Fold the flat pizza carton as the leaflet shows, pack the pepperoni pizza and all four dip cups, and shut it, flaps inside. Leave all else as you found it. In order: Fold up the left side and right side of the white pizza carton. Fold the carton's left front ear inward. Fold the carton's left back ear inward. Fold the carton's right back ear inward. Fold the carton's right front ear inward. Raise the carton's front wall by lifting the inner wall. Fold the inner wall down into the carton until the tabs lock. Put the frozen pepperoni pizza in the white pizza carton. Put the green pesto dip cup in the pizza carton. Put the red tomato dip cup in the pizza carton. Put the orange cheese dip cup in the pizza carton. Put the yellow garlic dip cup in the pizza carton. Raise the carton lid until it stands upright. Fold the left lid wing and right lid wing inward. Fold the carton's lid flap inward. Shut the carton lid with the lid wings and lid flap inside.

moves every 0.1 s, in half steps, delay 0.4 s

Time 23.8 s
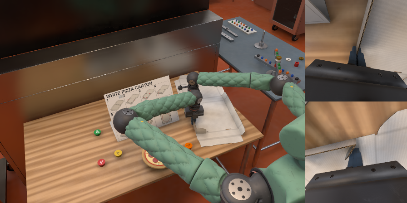C541 R549799575500600500489500599000e664723524 L547799532500600500599500512002e459705449

hold
hold
hold
hold
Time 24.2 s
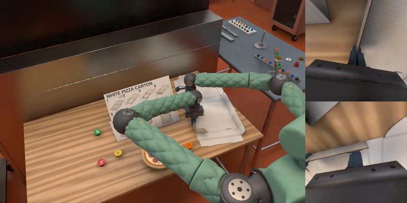C541 R546797571500600500489500599000e662722524 L547799532500600500599500512002e459705449

hold
R504492498
R519476493
R535456490
R544438495e529474502
R544432505e525470502
R560452522e538482501
R585474538
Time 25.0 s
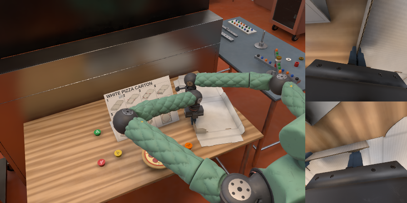C541 R547794571500600500489500599000e666720524 L547799532500600500599500512002e459705449

R600502541
R600498544
R600500544e558510499 L501508498500502488500
R599500543e554504497 L501508498503502478500
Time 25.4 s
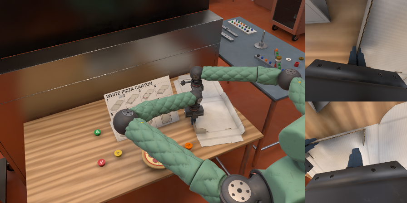C541 R559783573500600500489500599000e678714525 L547799532500600500599500512002e459706449

R600500544e555510496 L498508496502500471500
R597500542e551516495 L498508496502500471500
R599500543e547512495 L498508496503500473500
R600500544e549510491 L498508496502500475500
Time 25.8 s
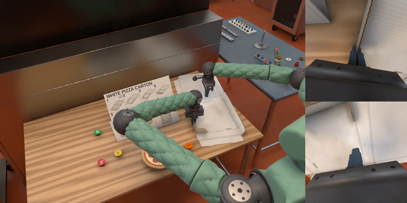C541 R576784581500600500489500599000e690715525 L547799532502600500599498512002e458706448

R600500544e543514492 L499506497503500485500
R595498541e539510492 L499506497501500496500
R560500525e518510495
R525498509e493514503
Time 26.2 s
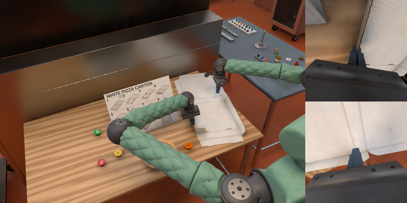C541 R599784592500600500489500599000e707715523 L547799532526596503596474511002e450715438

Re483510504
hold
hold
hold
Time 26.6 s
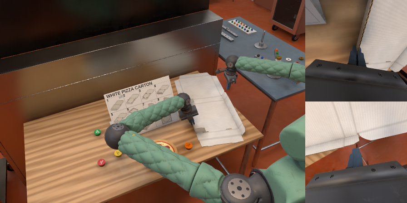C541 R615785599500600500489500599000e715715521 L547799532531595504594469511002e449716436

hold
R502498497
R501496496
hold
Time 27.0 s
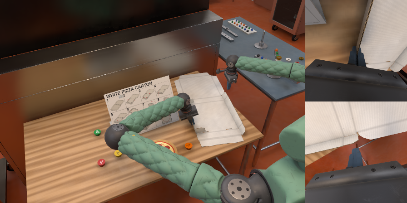C541 R614784599500600500489500599000e715715521 L547799532531595504594469511002e449716436

hold
hold
R512530500500498500500
R518564505
R512580503
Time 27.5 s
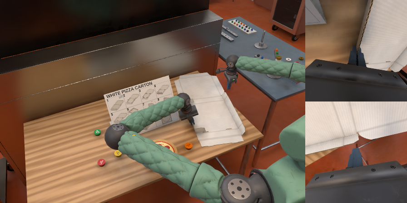C541 R614784598500600500489500599000e715715521 L547799532531595504594469511002e449716436

R493564500e472538506
R477536495
R464510493
R461500491
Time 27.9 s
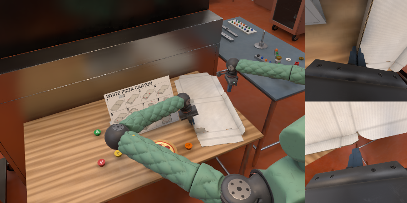C541 R616795599500600500488500599000e715721521 L546799532531595504594469511002e449716436

R460496488
R459498483
R459498475
R462498463e471506505
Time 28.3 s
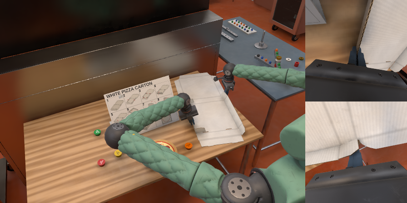C541 R611800599500600500488500599000e711723522 L546799532531595504594469511002e449715436

R470496452e484500502
R486496445e497502501
R499494442e514502497
R516492446
